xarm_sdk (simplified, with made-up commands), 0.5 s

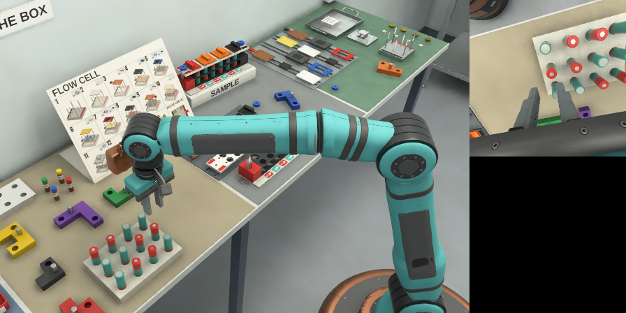R 482 611 140, 0 0 -100, -28 96 0, 27. Camera -273 859 1030, 62 -39 -68, -51 -86 3
arm.set_servo_cartesian([481.8, 610.7, 140.2, -179.9, -0.1, -163.7])
arm.set_gripper_position(205)

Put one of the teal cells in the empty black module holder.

arm.set_servo_cartesian([474.2, 618.2, 70.9, -179.9, -0.1, -163.7])
